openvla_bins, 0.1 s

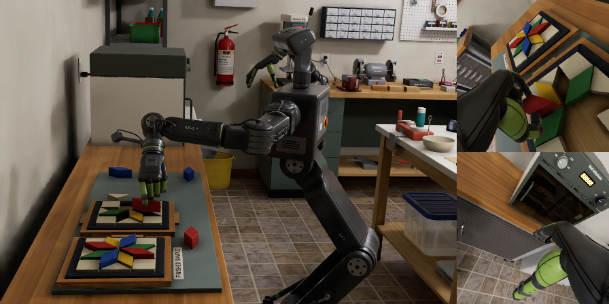R 147 -288 2511, -3 97 25, -100 -4 5, 96, tips 15 -12 123, 21 106 124, 4 106 125, -13 107 122, -28 104 102. L -223 143 1588, -3 97 24, -8 -25 97, 18, tips 17 -24 106, 17 -70 107, 6 -45 63, -10 -42 56, -22 -41 51. Base. Camera 615, 4 -97 -25

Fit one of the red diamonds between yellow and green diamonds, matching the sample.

128 128 128 128 128 128 255 128 128 128 128 128 128 128 128 128 128 128 128 128 128 128 128 130 128 128 128 128 8 128 128 128 128 128 128 128 128 128 128 128 128 128 128 128 128 128 128
